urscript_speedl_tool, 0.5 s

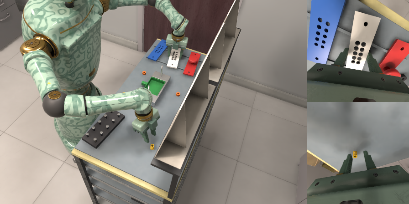R 27 920 570, 20 97 -15, 62 0 78, 35. L 165 956 1132, 0 100 1, 97 1 -23, 55. Base. Camera 984, 3 77 63, 100 -4 0

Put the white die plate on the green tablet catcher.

speedl(in_tool([-0.030, -0.026, 0.011, 0.00, 0.02, 0.02]), a=5) # right
rq_move(174) # right
speedl(in_tool([0.000, 0.000, 0.000, 0.00, 0.00, 0.00]), a=5) # left
rq_move(143) # left
set_base([0.000, 0.000, 0.000])
